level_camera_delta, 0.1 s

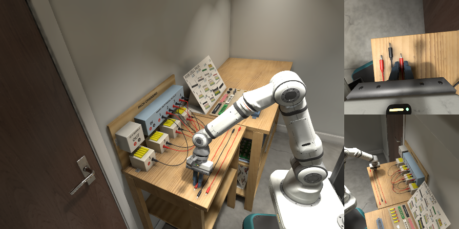R 21 806 628, -18 94 -29, -86 0 52, 13. Base. Camera 821, -7 55 83, 99 12 0

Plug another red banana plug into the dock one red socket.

R499501501500500500487 B500500500
